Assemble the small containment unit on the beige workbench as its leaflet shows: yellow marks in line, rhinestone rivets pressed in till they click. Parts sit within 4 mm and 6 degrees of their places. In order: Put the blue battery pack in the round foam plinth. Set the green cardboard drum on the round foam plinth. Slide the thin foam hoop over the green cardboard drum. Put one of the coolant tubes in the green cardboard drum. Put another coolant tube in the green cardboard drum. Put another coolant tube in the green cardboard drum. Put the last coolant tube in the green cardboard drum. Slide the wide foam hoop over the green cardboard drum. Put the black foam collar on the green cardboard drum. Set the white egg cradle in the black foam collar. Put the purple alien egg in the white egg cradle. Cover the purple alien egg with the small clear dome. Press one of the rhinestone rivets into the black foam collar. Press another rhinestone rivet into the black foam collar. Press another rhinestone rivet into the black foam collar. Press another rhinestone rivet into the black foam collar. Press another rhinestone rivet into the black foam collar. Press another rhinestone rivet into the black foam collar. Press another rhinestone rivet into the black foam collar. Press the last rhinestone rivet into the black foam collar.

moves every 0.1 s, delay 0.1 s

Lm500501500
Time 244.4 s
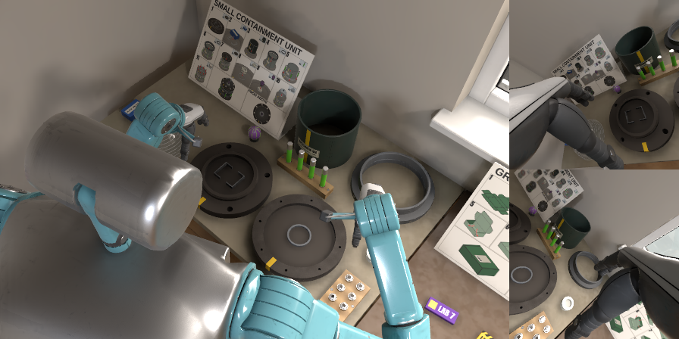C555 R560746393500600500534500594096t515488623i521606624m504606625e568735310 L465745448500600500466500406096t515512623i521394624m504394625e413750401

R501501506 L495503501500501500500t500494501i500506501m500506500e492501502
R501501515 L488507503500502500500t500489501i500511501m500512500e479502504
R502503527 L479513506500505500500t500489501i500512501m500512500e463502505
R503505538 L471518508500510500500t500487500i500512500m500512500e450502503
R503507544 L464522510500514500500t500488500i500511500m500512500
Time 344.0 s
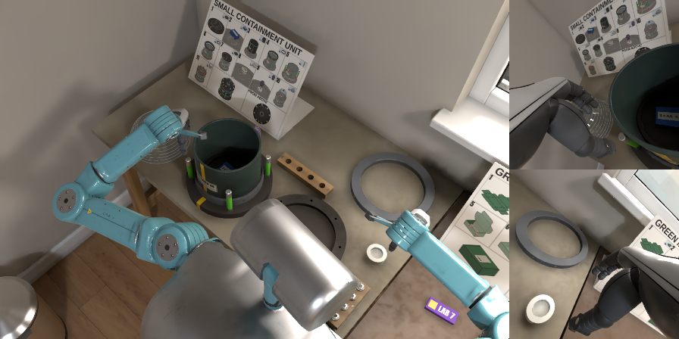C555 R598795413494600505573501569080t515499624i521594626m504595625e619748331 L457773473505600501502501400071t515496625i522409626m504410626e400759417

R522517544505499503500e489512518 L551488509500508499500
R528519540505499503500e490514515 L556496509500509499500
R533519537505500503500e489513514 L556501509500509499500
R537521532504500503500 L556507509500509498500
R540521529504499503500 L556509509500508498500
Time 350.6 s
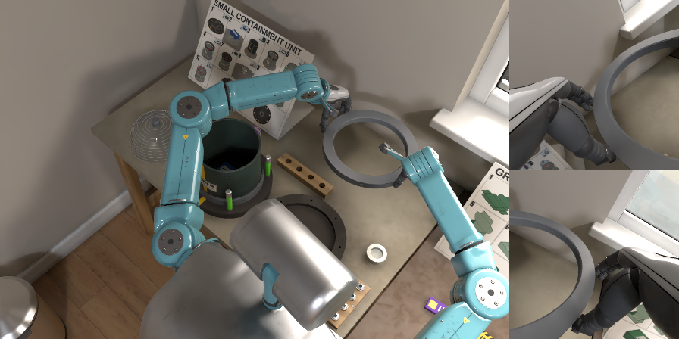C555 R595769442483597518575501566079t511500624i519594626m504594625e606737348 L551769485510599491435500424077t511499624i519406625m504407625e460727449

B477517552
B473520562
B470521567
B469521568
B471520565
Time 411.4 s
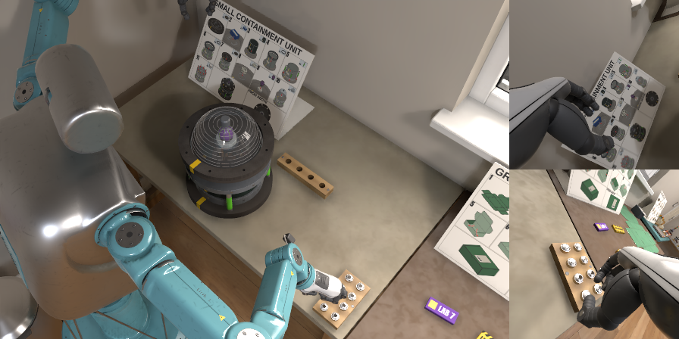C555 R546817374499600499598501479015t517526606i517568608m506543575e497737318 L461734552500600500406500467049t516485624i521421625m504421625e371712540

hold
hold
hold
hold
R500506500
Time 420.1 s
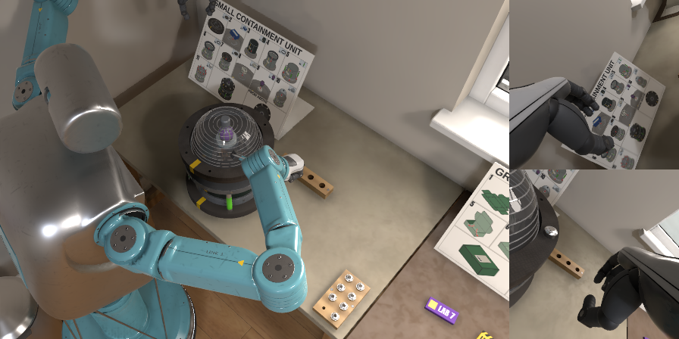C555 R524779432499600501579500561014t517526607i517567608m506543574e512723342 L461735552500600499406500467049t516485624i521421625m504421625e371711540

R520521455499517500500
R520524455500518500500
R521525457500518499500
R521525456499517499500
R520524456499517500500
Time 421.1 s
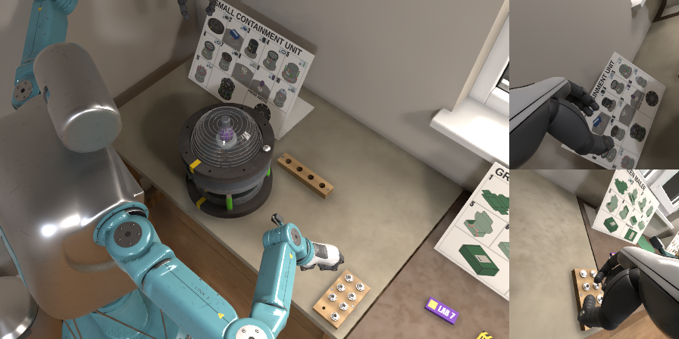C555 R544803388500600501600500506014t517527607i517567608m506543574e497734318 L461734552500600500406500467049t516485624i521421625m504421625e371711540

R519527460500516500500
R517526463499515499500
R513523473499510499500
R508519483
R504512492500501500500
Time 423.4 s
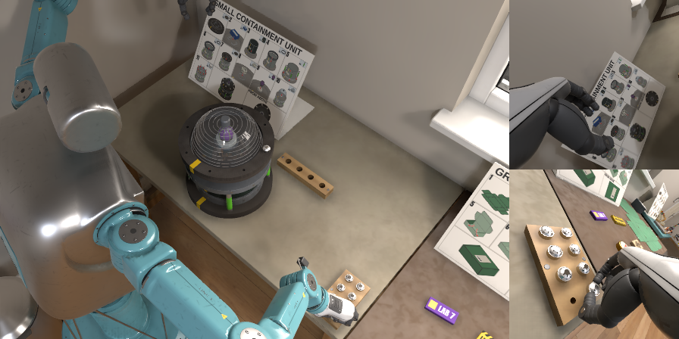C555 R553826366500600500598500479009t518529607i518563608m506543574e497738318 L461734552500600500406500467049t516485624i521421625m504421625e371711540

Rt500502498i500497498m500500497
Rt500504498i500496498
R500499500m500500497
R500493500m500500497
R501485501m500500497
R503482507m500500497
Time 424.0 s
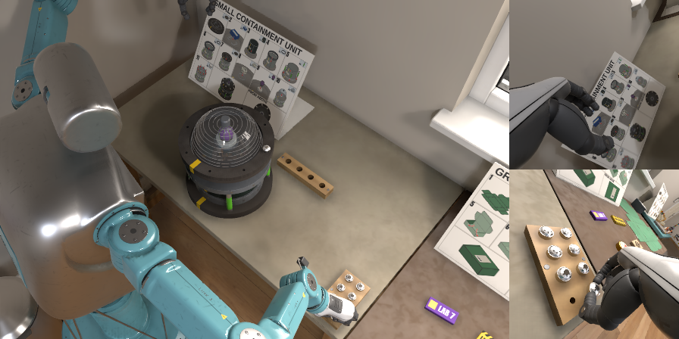C555 R553825366500600500598500479007t518530606i518562607m506543570e497737318 L461734552500600500406500467049t516485624i521421625m504421625e371711540

R505481516500499500500i501496499m500500497
R503480527500496500500
R500477537500493500500
R493475543500491500500m500501498
R488474545500491500500
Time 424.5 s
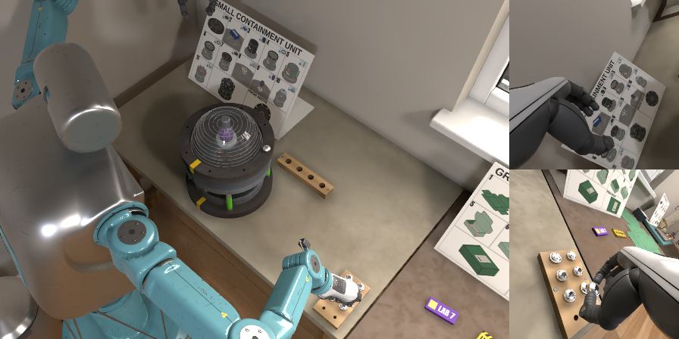C555 R554813379500600500599500486007t518531606i518562608m506543566e500736322 L461734552500600500406500467049t516485624i521421625m504421625e371711540

R484474545500490500500
R481475545500490500500e514492519
R479475543500490500500
R477475542500490500500
R475476541499490501500
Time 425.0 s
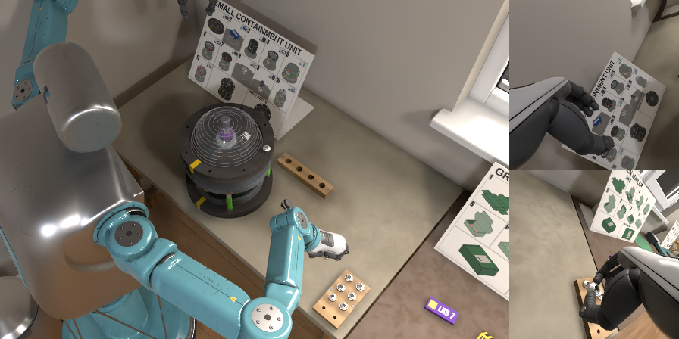C555 R545800402501600500600499504007t518531606i518562608m506544564e507733332 L461734552500600500406500467049t516485624i521421625m504421625e371711540

R473476541500491501500
R471476540500491500500e513488529
R470476539500490500500
R469477537500490500500
R467477536500490500500
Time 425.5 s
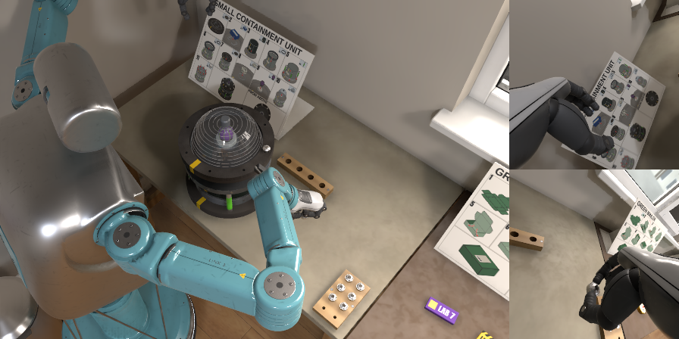C555 R532788421501600500598499519007t518531606i518562608m506544564e513729344 L461734552500600500406500467049t516485624i521421625m504421625e371711540

R465478535500490500500e507486535
R463478534500490501500e505484536
R461479531500490501500e503486536
R459481528500490500500e501487537
R459485523500491500500e499487535
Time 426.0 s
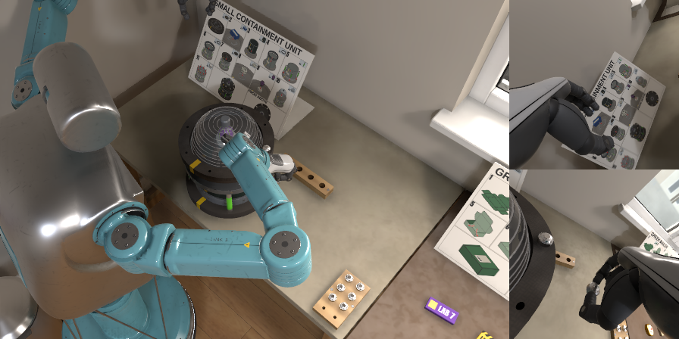C555 R514777440500600500593500537007t518531606i518562608m506544564e517722362 L461734552500600500406500467049t516485624i521421625m504421625e371711540

R460489517500493500500e498488531
R468496508500495500500
R478503502
R488505499
hold
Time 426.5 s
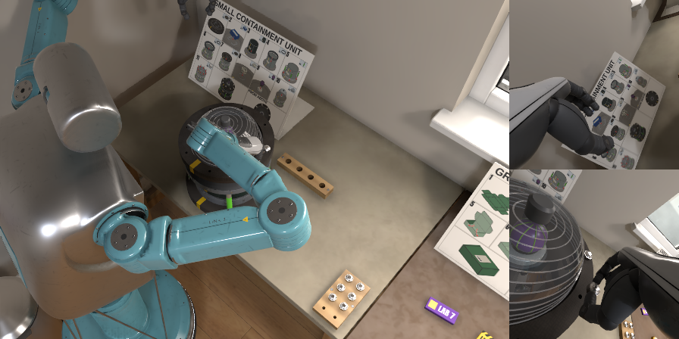C555 R495773447501600500588499547007t518531606i518562608m506544564e516718377 L461734552500600500406500467049t516485624i521421625m504421625e371711540

hold
hold
R500501500t500503499i501494497
R500503501t500504498i501493496
R500505501t500505498i501492496m500501499
R500506500
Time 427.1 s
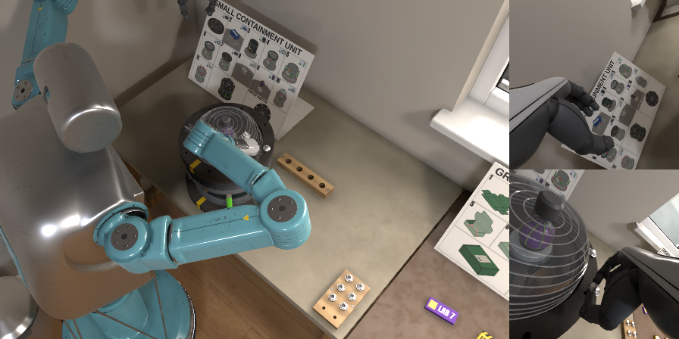C555 R495774447501600500588499547007t518531606i518562608m506544564e516718377 L461734552500600500406500467049t516485624i521421625m504421625e371711540

R500506500
R500506500
R500506500
R500506500
R500506500
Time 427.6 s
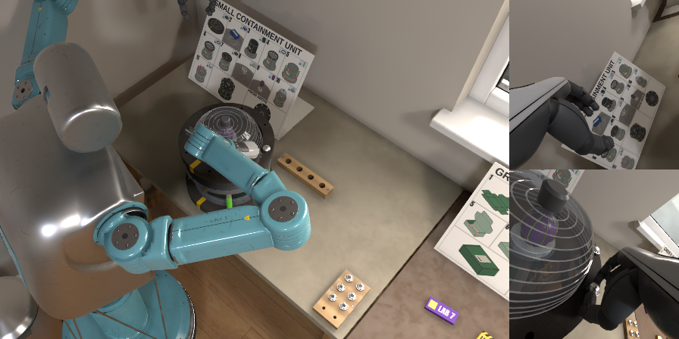C555 R495777447501600499588499547008t518531606i518562608m506545563e517720378 L461734552500600500406500467049t516485624i521421625m504421625e371711540

R500506500
R499506500
R500500500
hold
hold
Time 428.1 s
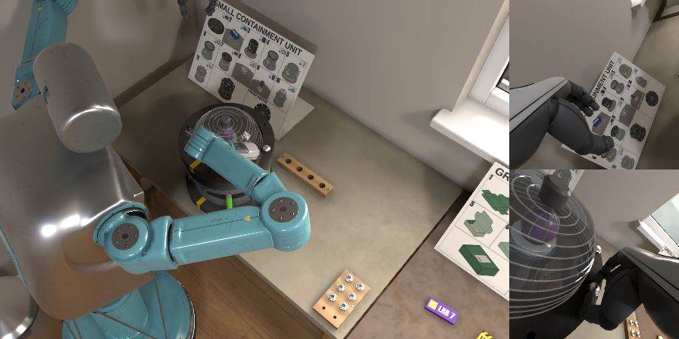C555 R495778447501600500588499547008t518531606i518562607m506545563e517721378 L461734552500600500406500467049t516485624i521421625m504421625e371711540

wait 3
Rt500504499i501494498
Rt500501499i500498499
Rt500499500i500501500
Rt500498500
Rt500497501i500502500
Rt500497500i500503500
Rt500497500
Ri499503500
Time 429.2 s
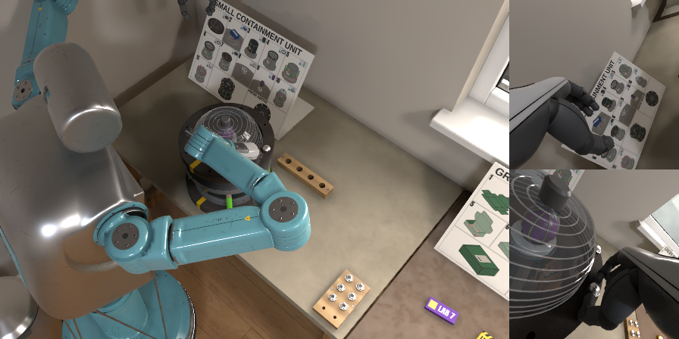C555 R495778447501600500588499547013t518527607i518565607m506545563e517721378 L461734552500600500406500467049t516485624i521421625m504421625e371711540

R500499500
R500491500
R501484499i500501500m500499502
R505484493m500499505
R512489486500501500500t499500500m500498507
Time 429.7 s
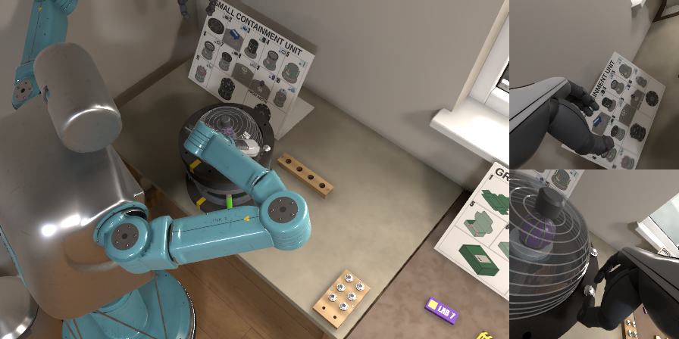C555 R495774447501600500588499547015t518526607i517567607m506545564e517719377 L461734552500600500406500467049t516485624i521421625m504421625e371711540

R522497476500503500500m500499507
R529505468500504500500m500500506
R533514462500505500500e496511447
R535519460500506500500
R535523460500506500500m500500501
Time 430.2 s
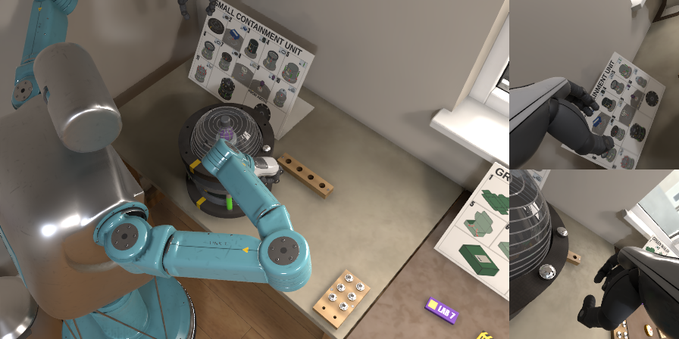C555 R508776431501600500591499541014t517526607i517568607m506544573e516722357 L461734552500600500406500467049t516485624i521421625m504421625e371711540

R534526461500506500500
R534527462500506500500
R533528463500507500500
R533529463500507500500
R533530463500506500500
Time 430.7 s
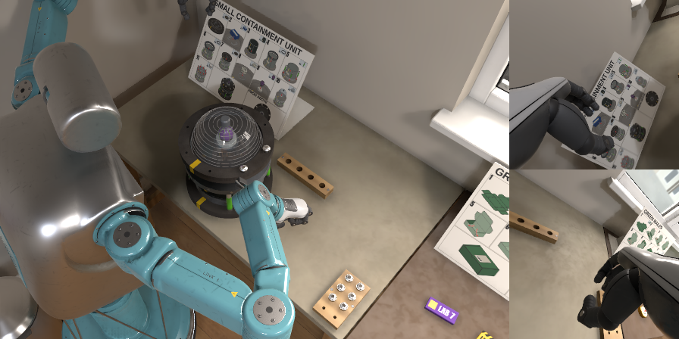C555 R527791409500600500596500529014t517526607i517568607m506543574e505732328 L461734552500600500406500467049t516485624i521421625m504421625e371711540

R532530463500506500500
R532530464500506499500
R532531464500506499500
R531532464500506500500
R530532466500506500500
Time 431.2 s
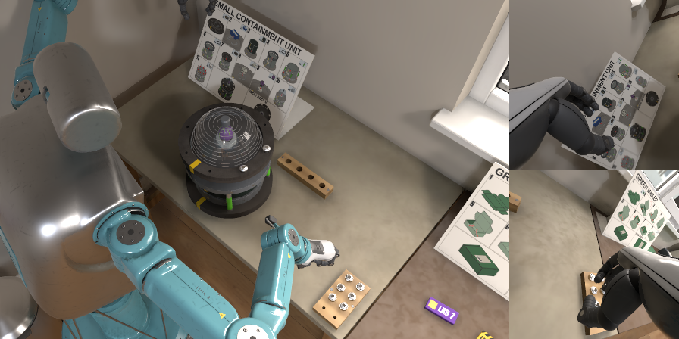C555 R544808389500600500598500519014t517526607i517568607m506544574e497736318 L461734552500600500406500467049t516485624i521421625m504421625e371711540

R527530469500506500500
R520526477
R512522486
R506513494
hold
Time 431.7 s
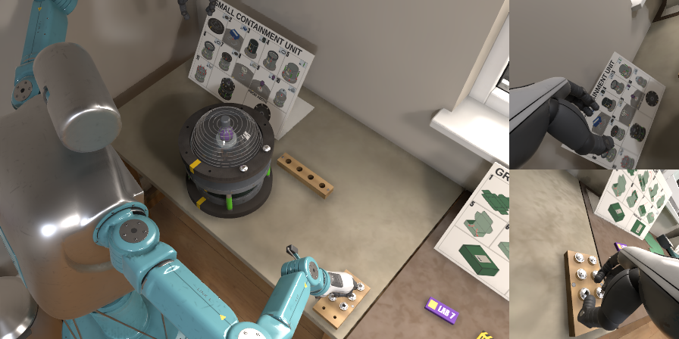C555 R553820379499600500599501514014t517526607i517568607m506544574e497737318 L461734552500600500406500467049t516485624i521421625m504421625e371711540

hold
hold
hold
R500506500501501499500
R500513500
R499516500
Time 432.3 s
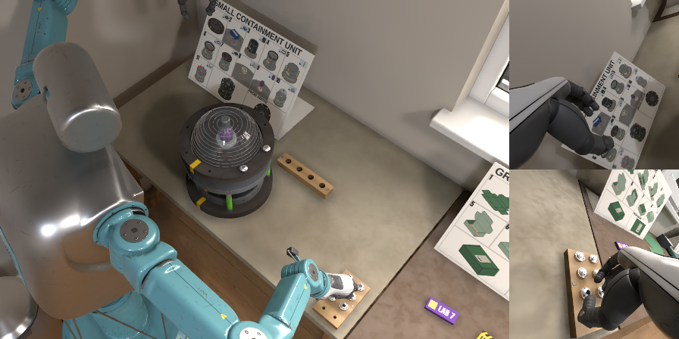C555 R553823379500600500599500513014t517526607i517568607m506544574e498738319 L461734552500600500406500467049t516485624i521421625m504421625e371711540

R499513500e505499505
R500508500
R501502500
hold
Rt500503500i500498501
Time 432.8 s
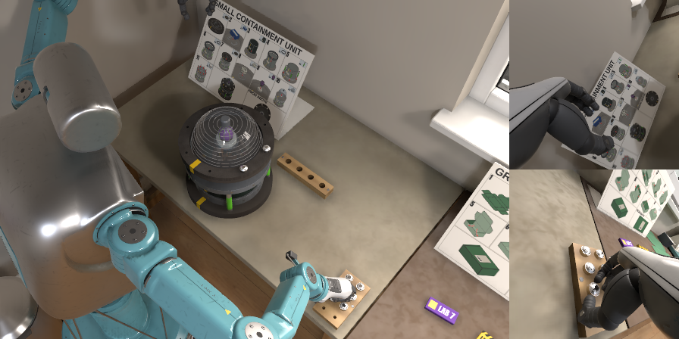C555 R553826379501600500599499513014t517526607i517567607m506543574e499738321 L461734552500600500406500467049t516485624i521421625m504421625e371711540

Rt500505500i500496501
Rt501505500i501495500
Ri501495500
Rt500501500i500497500
Rt500499499i500498499
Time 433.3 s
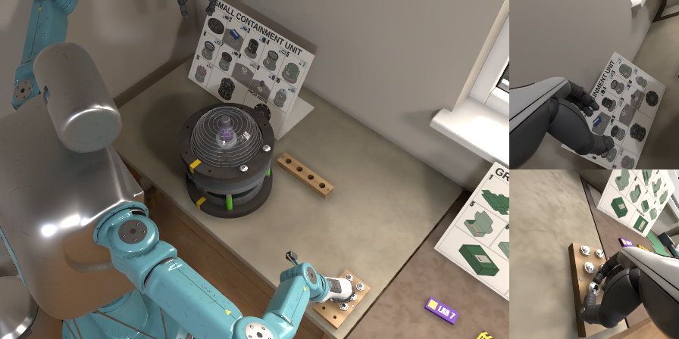C555 R553826379500600500599499513008t517530607i518563608m506543574e499738321 L461734552500600500406500467049t516485624i521421625m504421625e371711540

Rt500501498i500497498m500500497
hold
R500499500t500504499i500496499m500500497
R500492500m500500497
R501485502m500500497
R502483511500499500500i501496499m500500497
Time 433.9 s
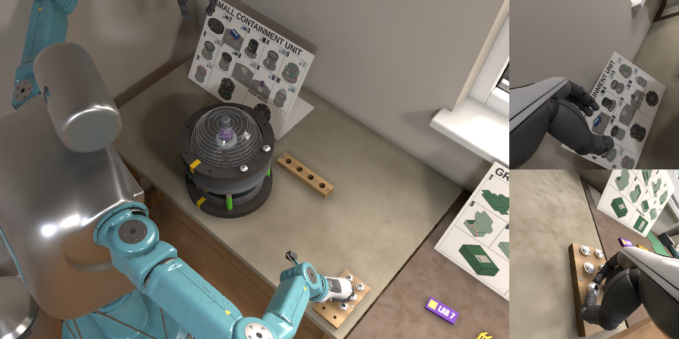C555 R553825379500600500599500513007t517530606i518562608m507544570e499738320 L461734552500600500406500467049t516485624i521421625m504421625e371711540

R502484523500497500500m500500497
R502483535500491500500
R502482542500485500500m500500497
R500479547500482500500
R498478548500481500500
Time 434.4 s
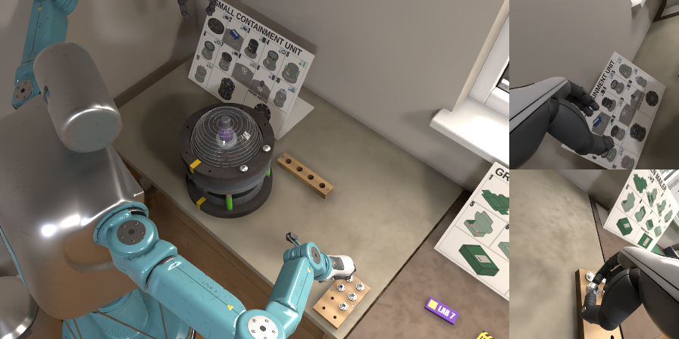C555 R554816392501600500597499525007t517531607i518562608m507544566e502737325 L461734552500600500406500467049t516485624i521421625m504421625e371711540

R495477548500480500500
R493476547500480500500e513490522
R491475546501481500500e513488525
R490475545500481500500
R488475545500480500500
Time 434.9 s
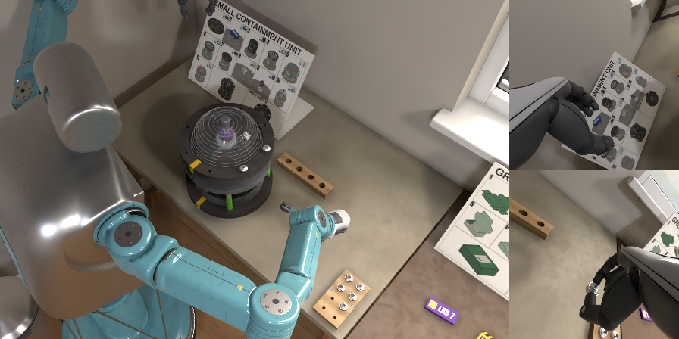C555 R552804417500600500582499557007t517531607i518562608m507544565e510733336 L461734552500600500406500467049t516485624i521421625m504421625e371711540

R486475545500480500500
R484475544501481500500
R482475543501481500500
R480476543500480501500
R478476543500480500500e505486531
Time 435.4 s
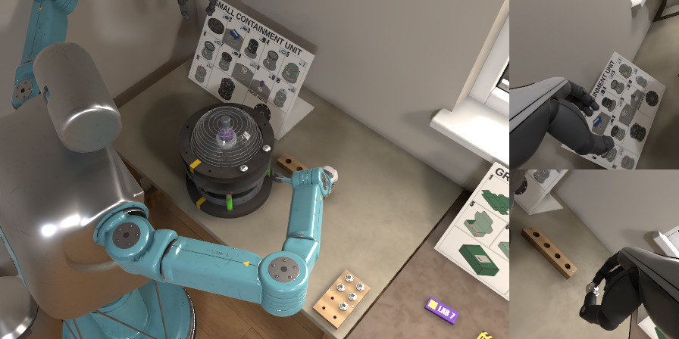C555 R543789443500600500554499584007t517531607i518562608m507544565e516727353 L461734552500600500406500467049t516485624i521421625m504421625e371711540

R477477542500481500500
R475477540500481500500
R472479539501480500500
R471481539501480500500
R468484539500481500500e498495536
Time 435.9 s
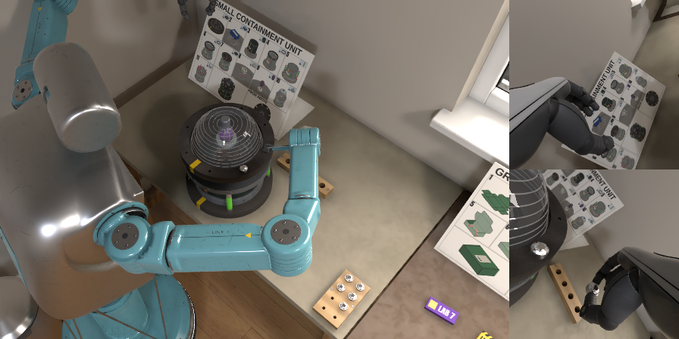C555 R532778462500600500524500597007t517531607i518562608m507544565e517723367 L461734552500600500406500467049t516485624i521421625m504421625e371711540

R466486538500481501500e496495537
R465489535500482500500
R465493531500484500500
R471500524500489500500
R479505517
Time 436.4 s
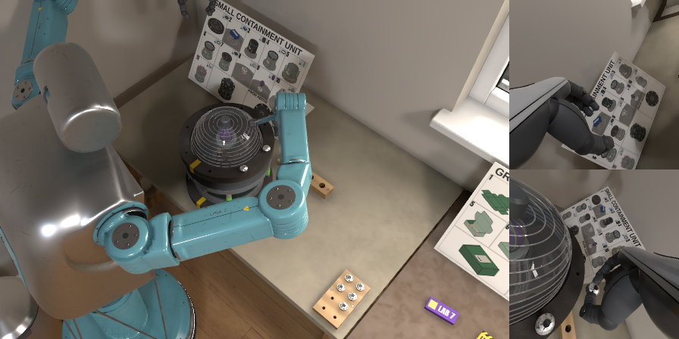C555 R513772483500600500489500599007t517531607i518562608m507544565e515722389 L461734552500600500406500467049t516485624i521421625m504421625e371711540

R489505508501499500500
R496502502
hold
R500500500
hold
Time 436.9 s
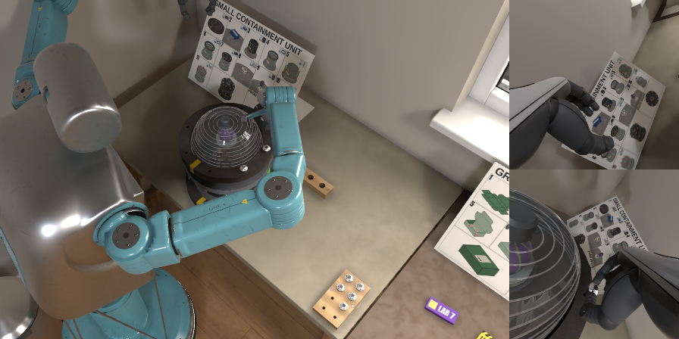C555 R509773486500600501487499599007t517531607i518562608m507544565e515722391 L461734552500600500406500467049t516485624i521421625m504421625e371711540

R500501500t501504498i500494497m500501499
R501503499t501505497i501493496
R501504499499500500500t501507497i501492496
R500505500m500501499
R500506500t501506498
R500506500
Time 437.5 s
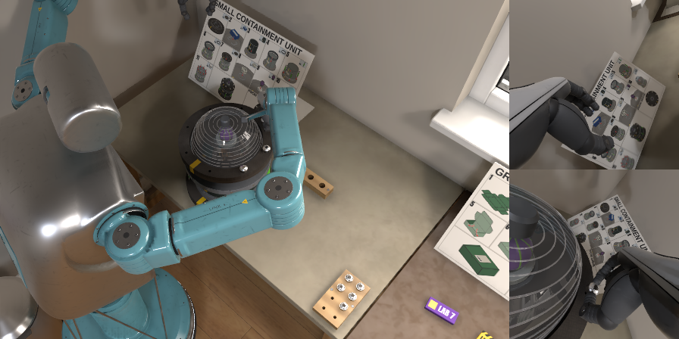C555 R509775486500600500487500599007t518531607i518562608m507545564e515723391 L461734552500600500406500467049t516485624i521421625m504421625e371711540

R500506500
R500506500
R500506500
R500506500
R500506500
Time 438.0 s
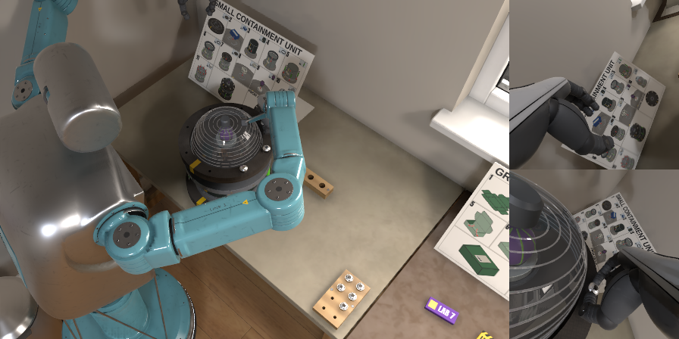C555 R509778486500600500487500599008t518531607i518562608m507545563e515725391 L461734552500600500406500467049t516485624i521421625m504421625e371711540

hold
R500500500500500500500
hold
hold
hold
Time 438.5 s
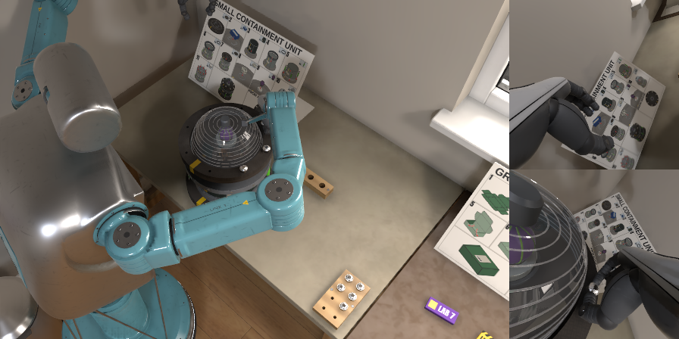C555 R509778486500600500487500599008t518531607i518561608m507545563e515725391 L461734552500600500406500467049t516485624i521421625m504421625e371711540

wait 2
Rt500505498i501494498
R499501500t500502499i500498499
Rt500499500i500501500
Rt500498500
Rt500497501i500502500
Rt500497501i500503500
Rt500496501i500504500
Rt500496501i499504500
Rt500496500
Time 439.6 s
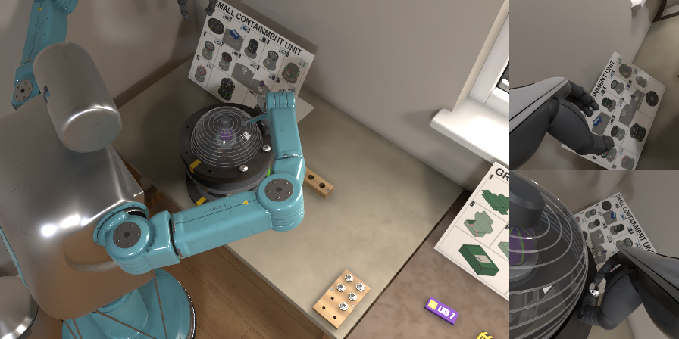C555 R509778486500600500487500599014t518527607i518566608m507545563e515725391 L461734552500600500406500467049t516485624i521421625m504421625e371711540

hold
R500499499t500497500
R500491500i500500501
R501483499t499499499i500501500m500498511
R504479493t499502500m500499508
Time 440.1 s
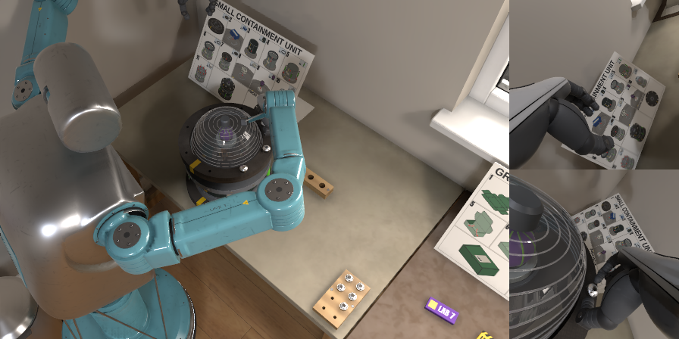C555 R509775486500600500487500599017t518524607i517567608m507545565e515724390 L461734552500600500406500467049t516485624i521421625m504421625e371711540

R508481483i500500499m500500507
R515487470500502500500m500500504
R519495459499504500500e507497460
R522502453500504500500e506501454
R523508451500504501500e503504452
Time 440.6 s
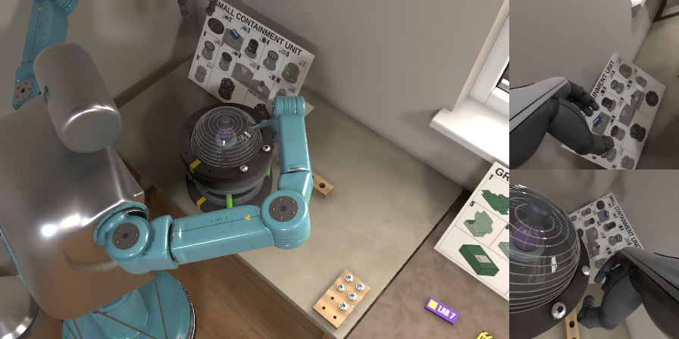C555 R516770469501600500491500600015t517525607i517568607m507543574e517722374 L461734552500600499406500467049t516485624i521421625m504421625e371711540

R523513451499504501500
R523516452499504500500
R523519452499504500500
R523520453500504500500
R522521454500505500500e490509461
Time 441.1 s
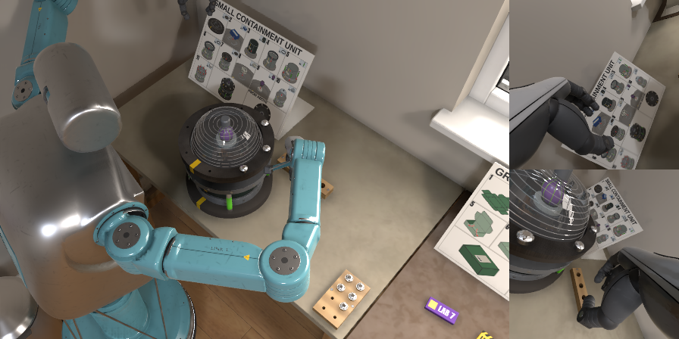C555 R528778444500600500499500600015t517526607i517568607m507543574e515728349 L461734552500600499406500467049t516485624i521421625m504421625e371711540

R521522454499505500500
R521523454499504500500
R521525454499504500500
R522525455500504500500
R522524456500504500500
